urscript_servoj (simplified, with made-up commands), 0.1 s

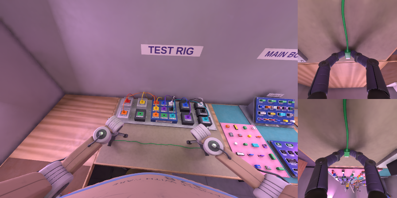R joints 6 26 -40 97 13 -104 29, 281 -357 817, -4 -47 -88, 100 -9 0, 12, tips 0 -16 146, 0 12 147. L joints 13 12 -38 89 0 -102 30, 333 249 817, 2 34 -94, -100 9 1, 12, tips 0 15 147, 0 -13 147. Torso joints 622. Base. Head 0 48. Camera 92 -1 1490, 67 0 -75, 0 -100 0
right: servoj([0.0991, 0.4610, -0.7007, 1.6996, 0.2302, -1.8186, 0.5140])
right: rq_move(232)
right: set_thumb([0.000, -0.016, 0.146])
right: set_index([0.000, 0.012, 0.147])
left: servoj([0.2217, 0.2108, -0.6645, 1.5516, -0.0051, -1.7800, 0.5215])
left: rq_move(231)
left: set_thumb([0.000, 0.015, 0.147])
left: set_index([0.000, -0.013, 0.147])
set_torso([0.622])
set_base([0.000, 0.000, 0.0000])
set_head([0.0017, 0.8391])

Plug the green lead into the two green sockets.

right: servoj([0.0975, 0.4626, -0.6988, 1.7043, 0.2303, -1.8220, 0.5124])
right: rq_move(255)
right: set_thumb([0.000, 0.020, 0.123])
right: set_index([0.000, -0.034, 0.110])
left: servoj([0.2206, 0.2143, -0.6655, 1.5552, -0.0045, -1.7764, 0.5234])
left: rq_move(254)
left: set_thumb([0.000, -0.022, 0.122])
left: set_index([0.000, 0.035, 0.107])
set_base([0.000, 0.000, 0.0002])
